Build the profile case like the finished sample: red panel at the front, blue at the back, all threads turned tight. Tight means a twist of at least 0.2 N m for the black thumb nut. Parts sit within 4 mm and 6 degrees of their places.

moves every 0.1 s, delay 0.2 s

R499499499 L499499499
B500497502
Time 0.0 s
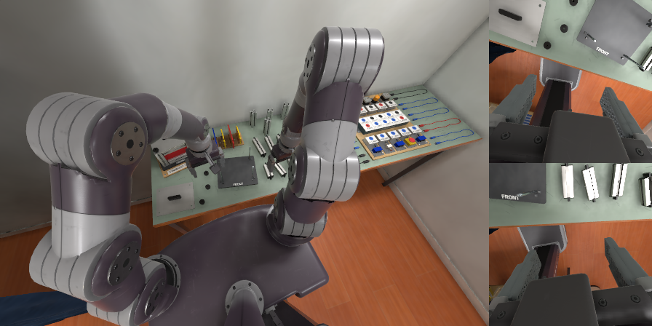C562 R534661338500600500591500541094e532539312 L464652326500600499592501540094e453542281

R500499499 B501489507
B502477514
L503500500 B504465521
L505500501 B505455527
B506447532
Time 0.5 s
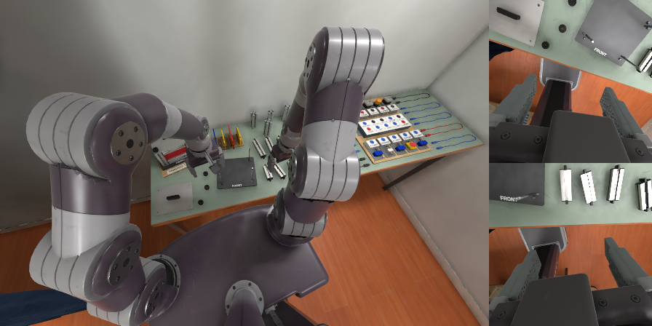C561 R535660339501600501591499541094e534539313 L465651326500600499592500540094e455542282

B506442536
B507438539
B507437539
B507438538
B507442536
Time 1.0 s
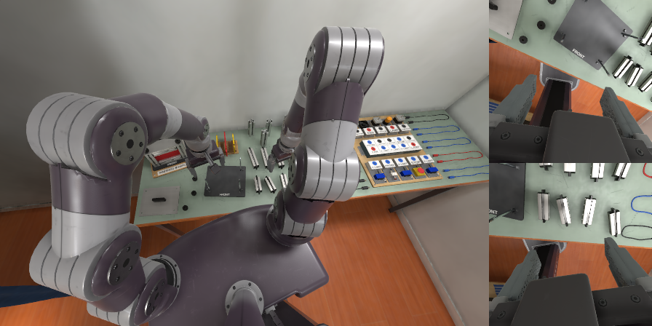C561 R534661338500600500591500541094e532539312 L464651326500600499592501540094e453542281

B507446533
B505455528
B504463523
B502474516
B501486508
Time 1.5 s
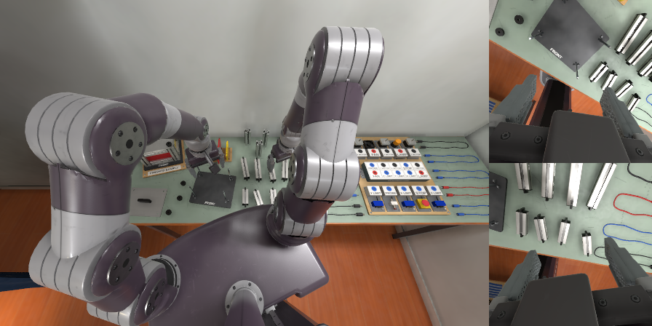C562 R533661338500600500591500541094e531539311 L463652325500600499592501540094e452542280

hold
hold
hold
hold
hold
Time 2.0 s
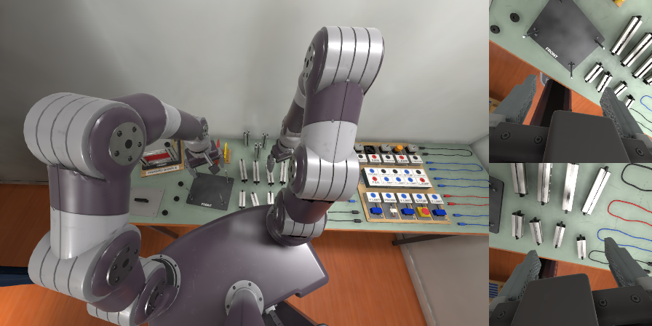C561 R534661338500600500591499541094e533539312 L464652326500600499592500540094e454542281

hold
hold
hold
hold
R495504509500502500500 L489497493
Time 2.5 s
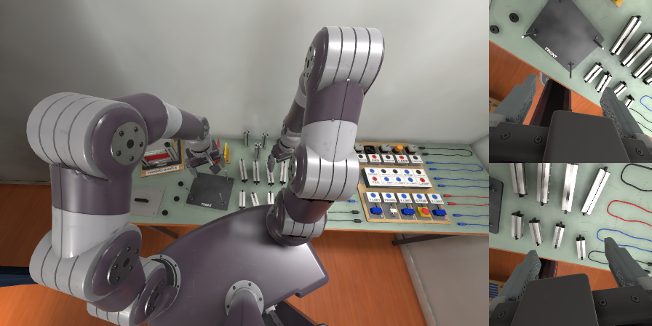C562 R534661338500600500591500541094e532539312 L464652326500600499592501540094e453542280

R491509521500504500460 L477496486500499500500
R485514530500506500460 L465498480500497500500
R482517536500507500467 L457503476500496500500
R481519540500509500500 L453506473500495500500
R481519540501509500500 L453507473500495501500
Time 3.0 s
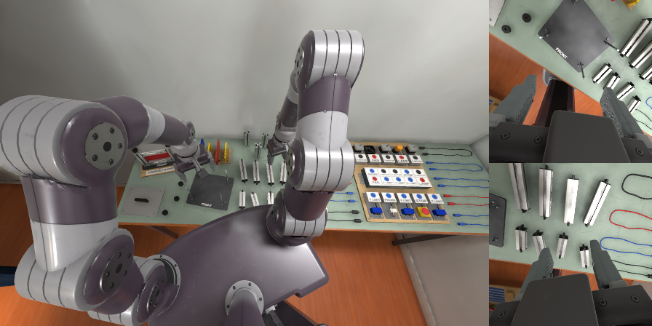C562 R529666348500600500594500535052e530543319 L454651320500600499591500542094e449540277

R481520540501509500500 L453508472500495501500
R482520540501509500500 L454509472500496501500
R482520540501509501500 L454510472500496501500
R483520538501508501500 L453511473500495501500
R485517531501507500500 L453511472500495501500
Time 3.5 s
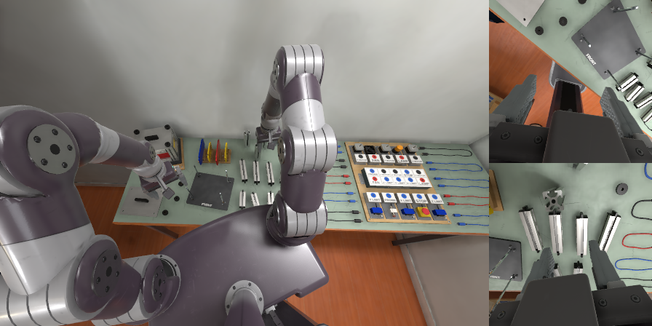C562 R519677372500600499599500517052e523560337 L428656305501600500587499550094e435538270

R489512522501505500500 L453511472499495502500
R494506512 L453511472499495502500
L454512472500496501500
L455513473500496501500
L456514474500496502500
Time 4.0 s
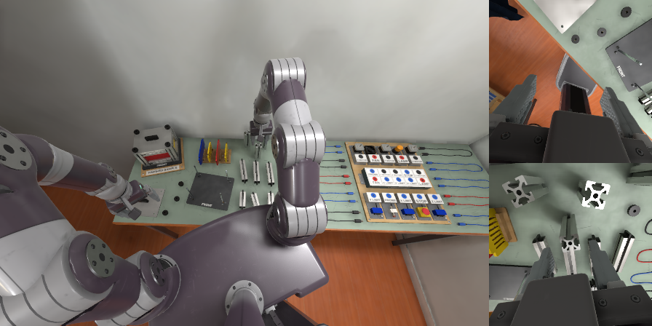C562 R514683382500600499600500510052e521569343 L407661292501600500582499557094e424540268

L464513479499496502500
L474511484
L486507491
L495502496
hold
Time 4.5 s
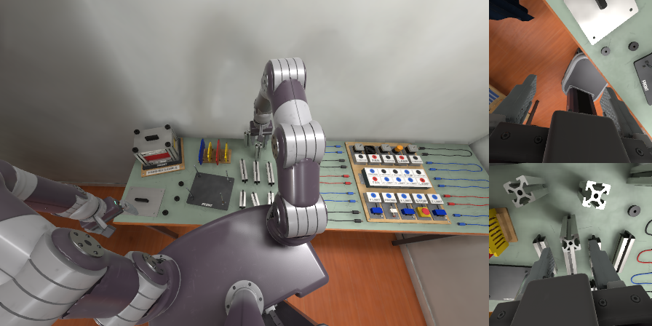C562 R514683382500600500599500510052e521569343 L389668282501600500579499561094e409546265

hold
hold
hold
hold
R501498498
hold
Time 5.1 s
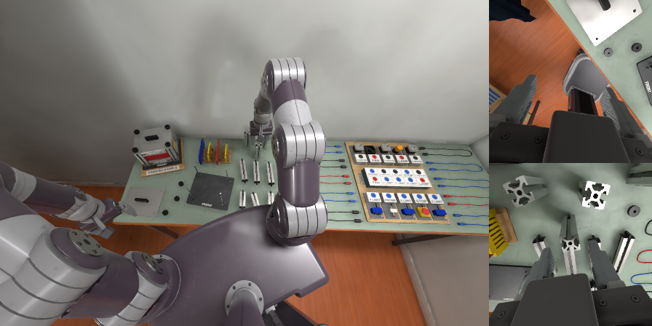C562 R514683382500600500599500510052e521569343 L388668282500600500579500561094e409546265

hold
R500499500
hold
R500503500 L500499499
R500509500500499500500
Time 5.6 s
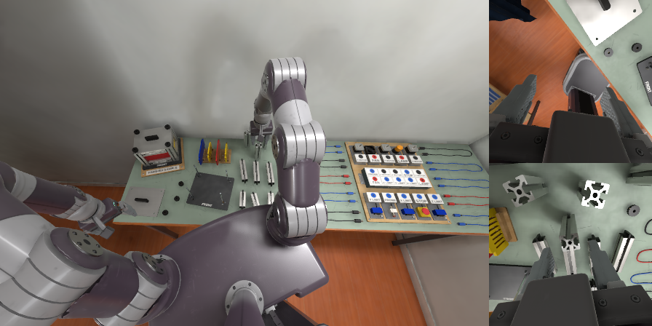C562 R514683382500600500599500510052e521569343 L388668282500600500579500561094e409546265

R499516500
R500521500 L501499499
R500522499
R501518499
R500511499
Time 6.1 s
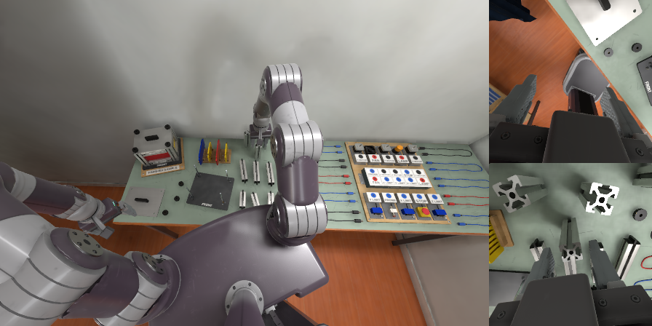C562 R514691382500600499599500511052e520574345 L388668282500600500579500561094e409545265

hold
hold
hold
R501499500501500500468
hold
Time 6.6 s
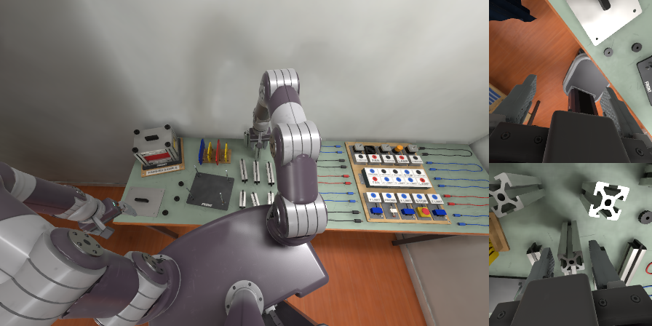C562 R514695382500600500599500511052e520578347 L388668282500600500579500561094e409545265

hold
hold
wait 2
R500487499
R498475498
R490464495500502500500
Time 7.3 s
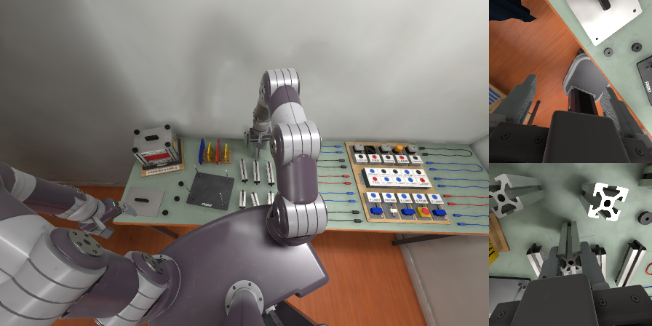C562 R514695382500600500599500511029e520577346 L388668282500600500579500561094e409545265

R480458491499504500500
R471458487499504500500
R465462484500504500500
R461467482500505500500
R458471482499505501500
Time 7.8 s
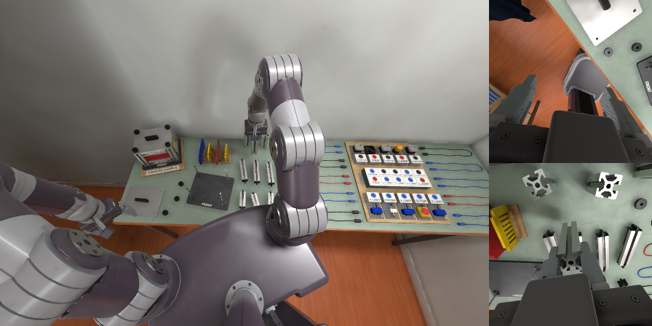C562 R506677379500600501600500507029e516564339 L388668282500600500579500561094e409545265

R456475481499505501500
R456477481500505501500
R454479480500504500500
R454481479499504500500
R453483479499505501500
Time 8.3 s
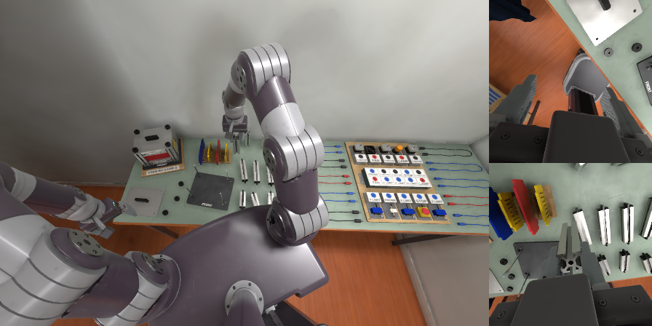C562 R485663370500600501600500498029e505554328 L389668282500600500579500561094e409545265

R452485480500505501500
R452487479500505501500
R451490479500504501500
R451493479500504501500
R454498480499504500500
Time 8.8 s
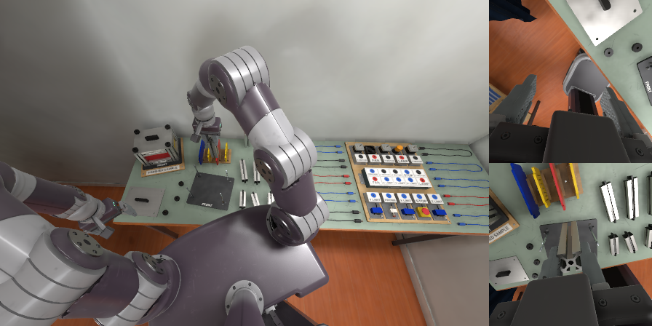C562 R458654358500600501599500488029e492552318 L389668282500600500579500561094e409545265

R465504484499503501500
R478510489500502501500
R489508494
hold
hold
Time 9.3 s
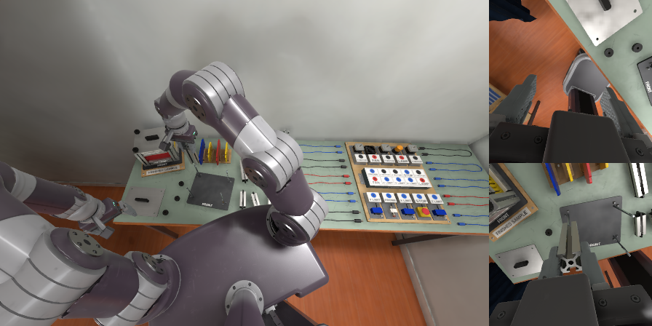C562 R439656350500600501599500483029e483557315 L389668282500600500579500561094e409545266

hold
hold
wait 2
R502499500
hold
hold
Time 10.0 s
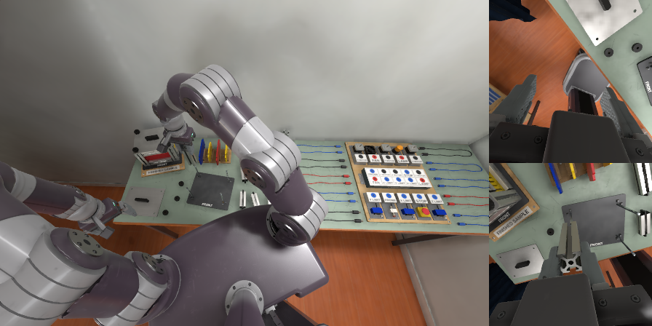C562 R439656350500600501599500483029e483557315 L389668282500600500579500561094e409545266

R502499499
hold
R502499498
R502501497
R502503497
R501504499
R501504500
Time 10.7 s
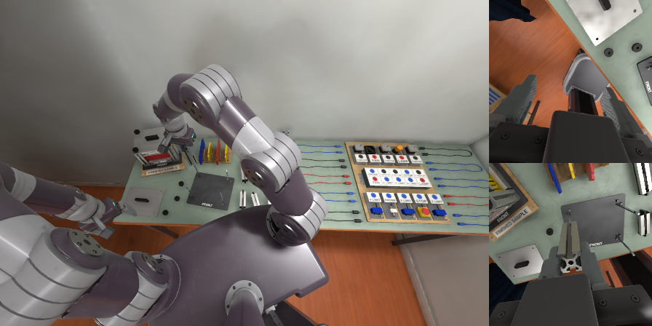C562 R439657349500600501599500483029e483557315 L389668282500600500579500561094e409545266

R501504500
R502505499
R502505499
R501504499
R501504500
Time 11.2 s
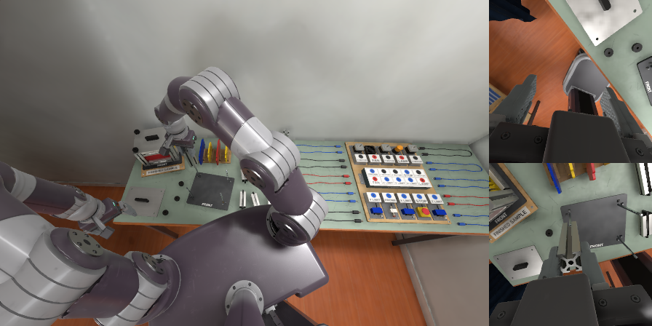C562 R439660349500600501599500483029e482559315 L389668282500600500579500561094e409545265

R501503499
R502501499
hold
hold
hold
R501509500
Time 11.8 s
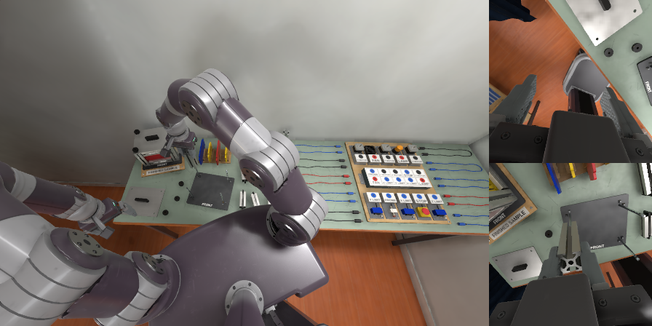C562 R439662349500600501599500483029e481560316 L389668282500600500579500561094e409545266

R501520499
R502531499
R502537500
R502540500
R502538499
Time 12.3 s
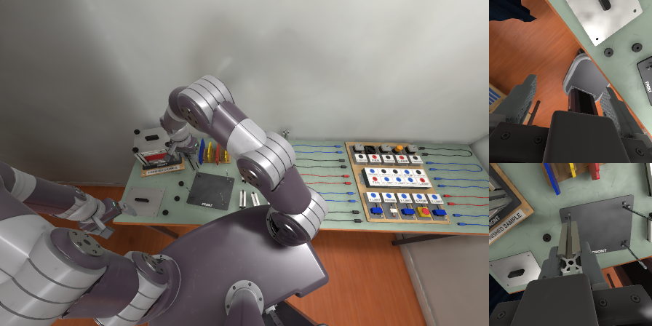C562 R439674349500600500599500483029e478567319 L389668282500600500579500561094e409545266

R502531499
R502522500
R501514500
R501508499
R501505499
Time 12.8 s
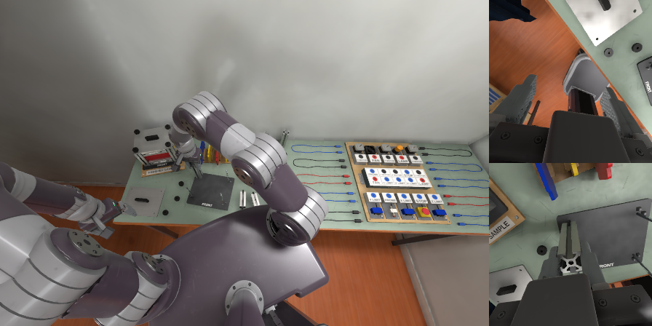C562 R439689349500600500599500483029e474578322 L389668282500600500579500561094e409545265

R501504500
R501504500
R501503500
hold
R501499499501500500500
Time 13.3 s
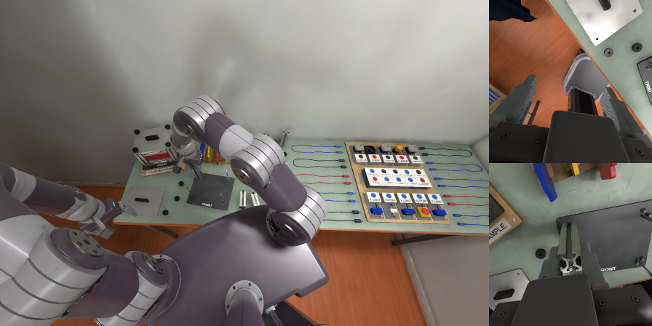C562 R439692349500600500599500483029e474580322 L389668282500600500579500561094e409545265

hold
hold
R502499500500500500515
hold
hold
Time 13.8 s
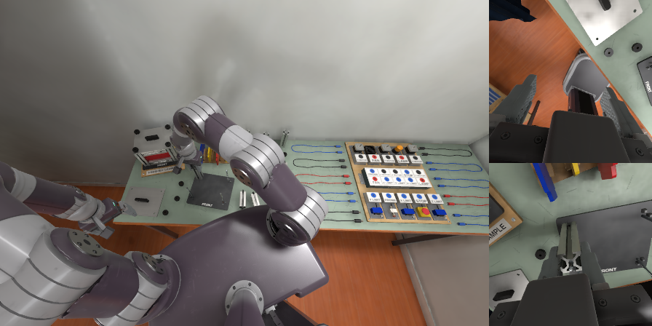C562 R439692349500600501599500483029e474580322 L389668282500600500579500561094e409545266

hold
R501497499
R501487499
R502477500
R506473504500499501500
R514477510500498500508
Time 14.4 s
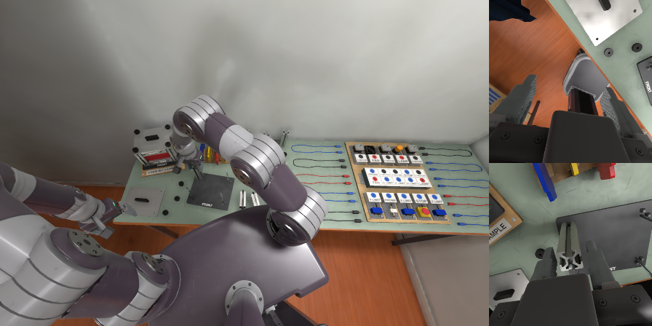C562 R439689349500600501599500483044e475576321 L389668282500600500579500561094e409545265

R526483520500496500500
R537490529501493500500
R542495534502491500500
R544497535502491500500
R545498536502491500500
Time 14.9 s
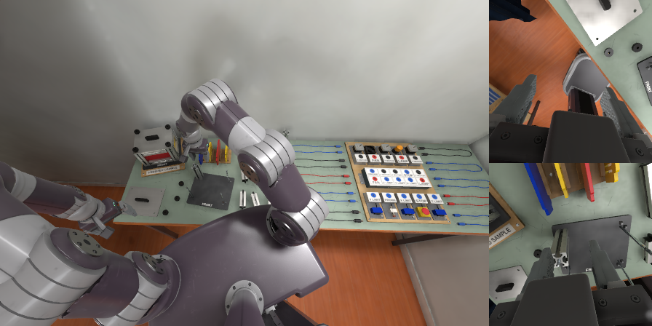C562 R451680359499600502600501491052e485570327 L389668282500600500579500561094e409545266

R545499535502491500500
R544500535503491500500
R545501536503491500500
R545502536503491499500
R544502535503491499500
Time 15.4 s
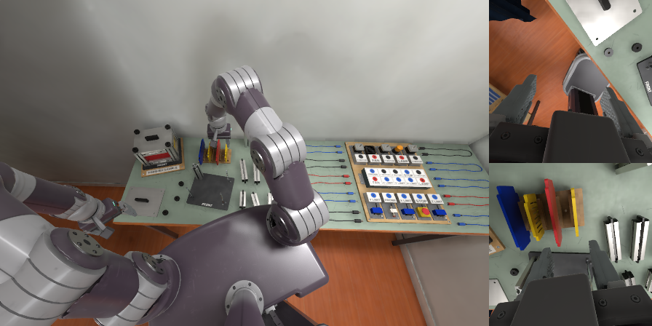C562 R473679378498600506600502508052e499570337 L389668282500600500579500561094e409545265

R543503535503491499500
R542504534502491500500
R536507528502493500500
R526507520502496499500
R514504511
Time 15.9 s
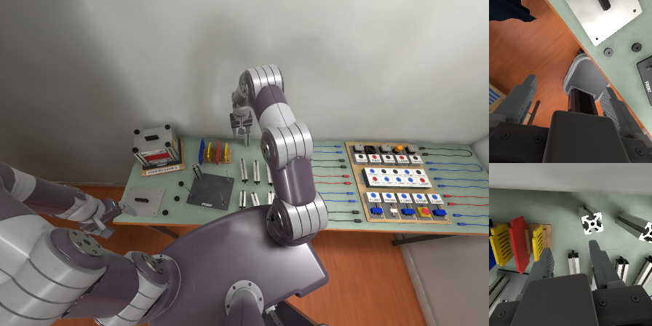C562 R495681397497600508597501524052e512576345 L389668282500600500579500561094e409545265

hold
hold
hold
hold
hold
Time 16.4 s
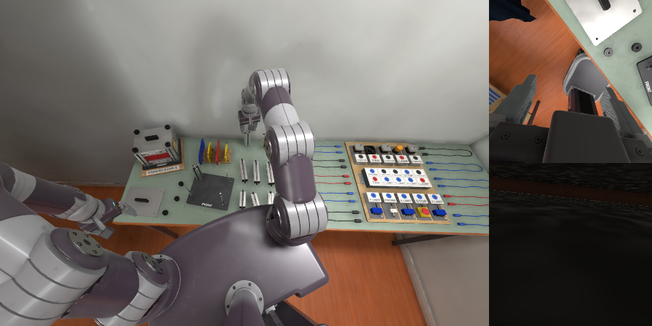C562 R500683401498600510597500526052e514578347 L389668281500600500579500561094e409545265

R500500499
hold
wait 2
R499505499500499500500
R499513500
R499520501
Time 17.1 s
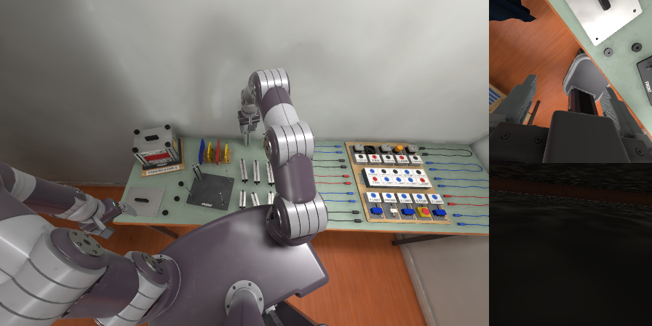C562 R500683401498599510597500526052e514579347 L389668282500600500579500561094e409545265

R499522502
R500519501
R500514500
R500507500
hold
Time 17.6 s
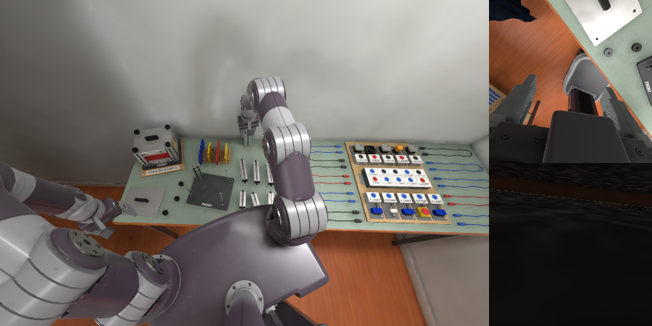C562 R499694402498600509596500527052e513588349 L389668281500600500579500561094e409545265

hold
R501499499500500501468
R501499499
hold
hold
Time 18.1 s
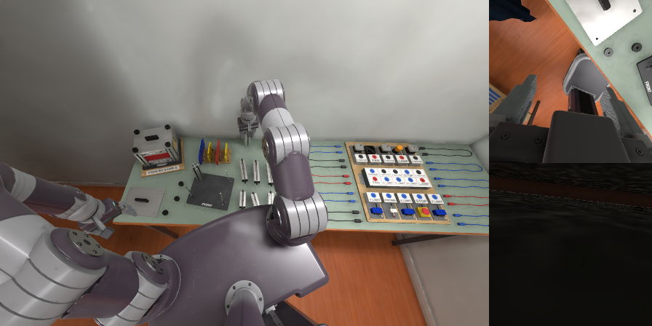C562 R499695402497600509596500527052e513588350 L389668281500600500579500561094e409545265

hold
hold
hold
hold
R500490498
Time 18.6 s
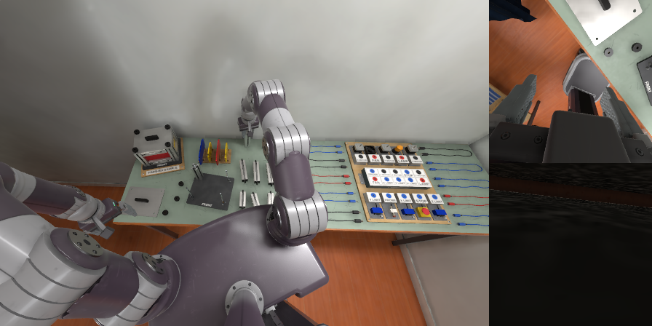C562 R499695402497600509596501527029e513588350 L389668282500600500579500561094e409545265

R498480495
R494471485500503500500
R490466474500506499500
R488464467500507499500
R486465463499508500500
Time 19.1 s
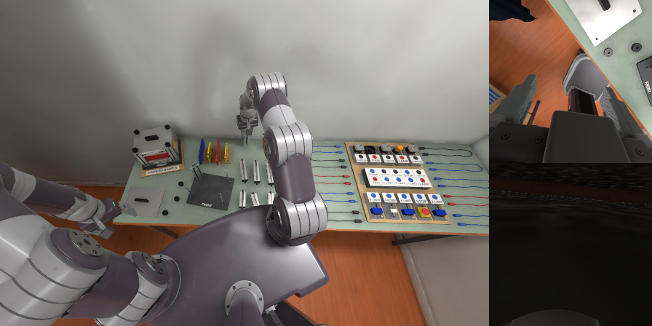C562 R497685396498599510597500523029e512577345 L389668281500600500579500561094e409545265

R485466461499509500500
R485467461499509500500
R485468460499509500500
R484469459499509500500e492467471 Le501500500
R483471457499509500500
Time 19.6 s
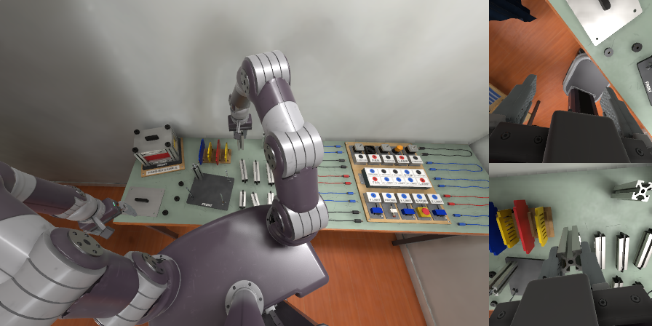C562 R490669379499599511600500509029e508560333 L389668282500600500579500561094e409545265

R483473457499509500500
R483476456499509501500
R483479455499509501500
R484488457499508500500
R486499462499507500500
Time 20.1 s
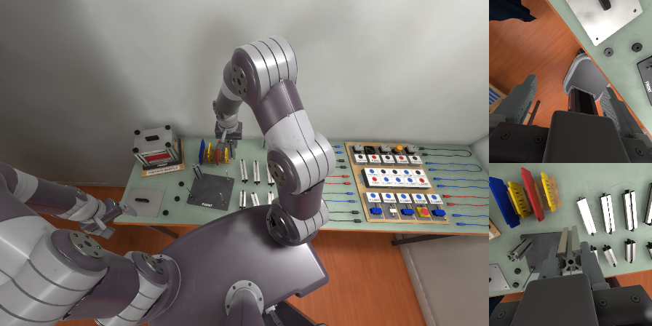C562 R481656357500599511600501493029e506546316 L389669282500600500579500561094e409546265

R490510473500505500500
R495515486500503500500
R499511495
hold
hold
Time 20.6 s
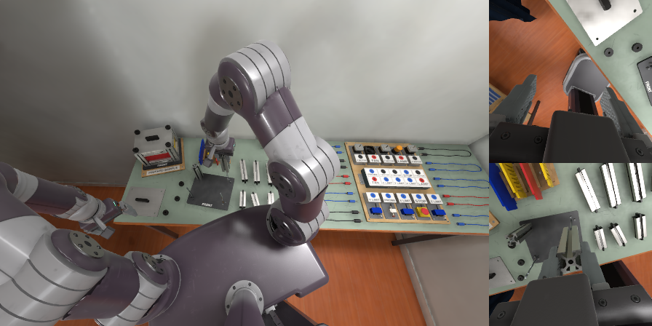C562 R476659343502599510599500483029e501544309 L389669282500600500579500561094e409546266

hold
R501499499
hold
R501500500
R501502500500500501500
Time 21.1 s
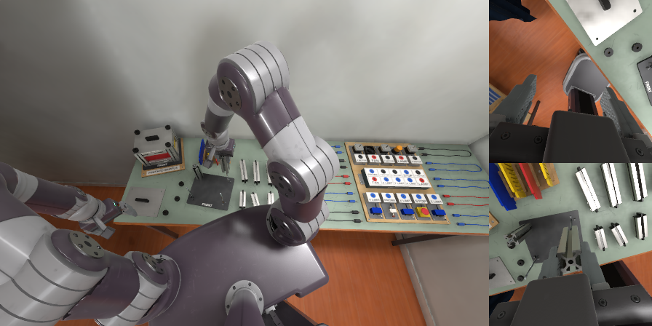C562 R476659343501599510599500484029e501544309 L389669282500600500579500561094e409546266

R502503500
R502503500
R501503499
R501503499
R501504499
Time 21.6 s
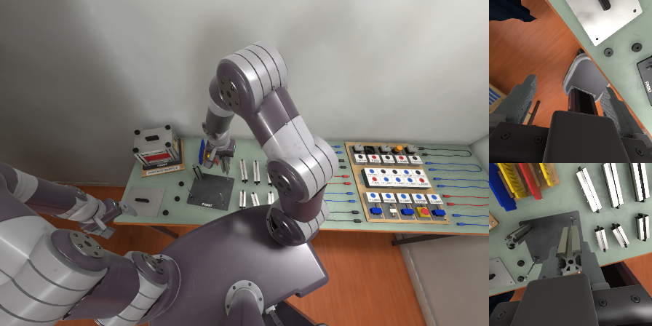C562 R476661343501599510599501484029e500545310 L388669282500600500579500561094e409546265

R501504499
R501502499
R501500499
hold
hold
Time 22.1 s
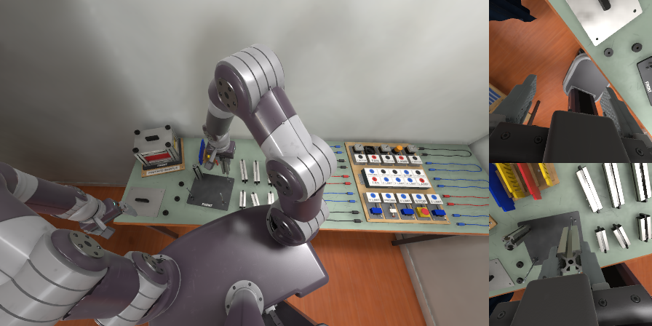C562 R476663343501599510599501484029e500546311 L389669282500600500579500561094e409546265

R501508497
R500519495
R500531495
R501538496
R501543498
R502546498
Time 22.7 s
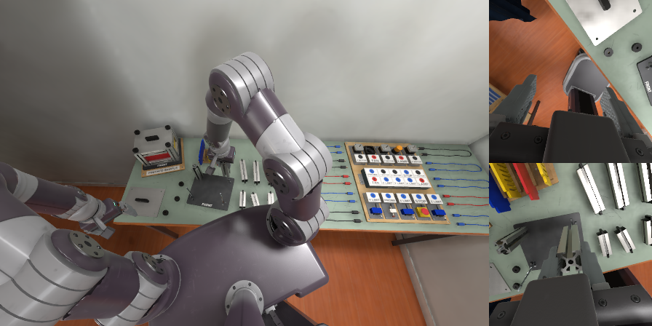C562 R475673343501599511599501484029e495553315 L388669282500600500579500561094e409546266

R501536499
R501524499
R501514499
R501509499
R501506499
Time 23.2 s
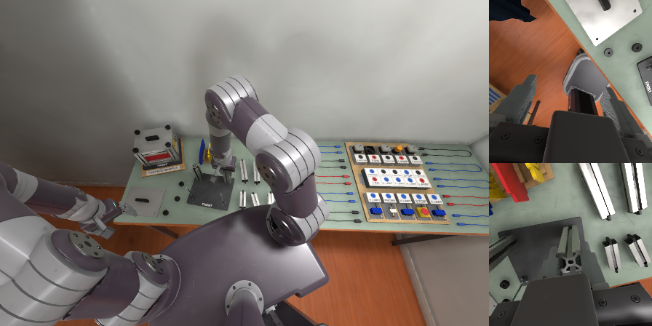C562 R476690343501599510599501484029e491567321 L389669282500600500579500561094e409546265

R501505499
R501504499
R501503499
hold
R501500499
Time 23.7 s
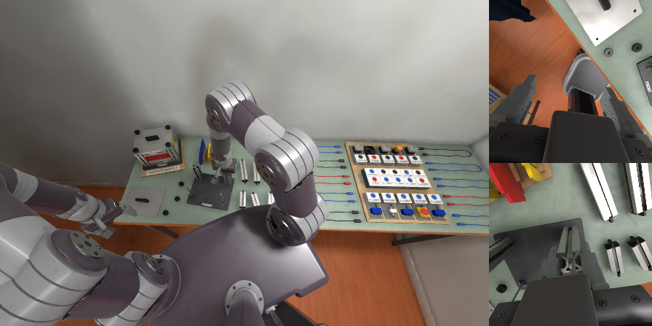C562 R476693343500599510599501484029e491570321 L389669282500600500579500561094e409546265

hold
hold
R501500499500500500514
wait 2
R501499499
R501493499
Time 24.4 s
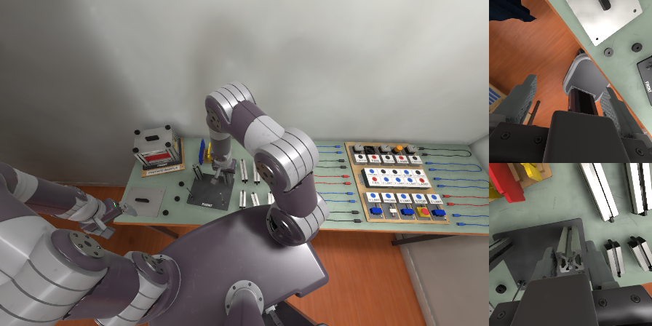C562 R476693343501599510599501484043e490570322 L389669282500600500579500561094e409546265

R501482499
R503475502
R506474505
R514480514499501500508
R523487526498501500500
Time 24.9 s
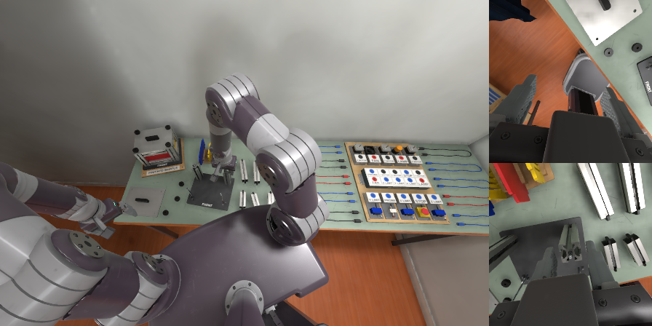C562 R477684344500599510599501484043e493562321 L389669282500600500579500561094e409546266

R531493535498501500500
R535496538498502500500
R536497538498502500500
R536498538498502500500
R536499539498502500500
